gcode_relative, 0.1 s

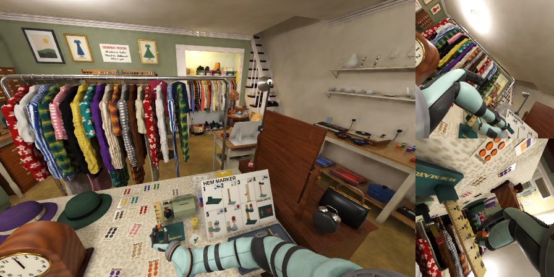R 546 -24 152, 99 -9 15, 13 93 -34, 9, tips 13 28 104, 20 49 105, 5 49 105. L 348 182 266, 21 -96 17, -92 -25 -30, 81, tips 13 10 103, 18 -89 104, 3 -89 105. Base. Camera 87 -39 779, 82 -40 -41, -43 -90 1

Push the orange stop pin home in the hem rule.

T1 G91 G1 X1.6 Y-0.2 Z0.0 A0.0 B0.0 C0.0 S0.0
